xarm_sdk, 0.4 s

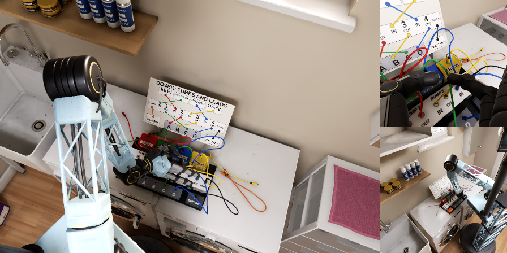R 556 148 207, 80 -26 -54, -30 -95 1, 14, tips 0 -20 157, 30 120 161, 0 16 160, -30 121 161. Base. Camera 169 -161 1401, 39 28 -88, 64 -76 5
arm.set_servo_cartesian([555.6, 148.4, 206.9, 178.5, -57.2, -16.0])
arm.set_gripper_position(76)
arm.move_thumb(0.0, -20.4, 157.4)
arm.move_index(30.3, 120.3, 161.0)
arm.move_middle(0.0, 16.5, 159.7)
arm.move_ring(-30.3, 120.7, 160.6)
base.move(0.0, 0.0, 0.0)

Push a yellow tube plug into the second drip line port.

arm.set_servo_cartesian([601.9, 101.4, 236.5, 179.2, -44.7, -6.7])
arm.set_gripper_position(87)
arm.move_thumb(0.0, -20.4, 158.4)
arm.move_index(30.3, 125.3, 157.0)
arm.move_middle(0.0, 17.9, 160.5)
arm.move_ring(-30.3, 124.7, 156.6)
base.move(-0.1, 0.0, 0.0)
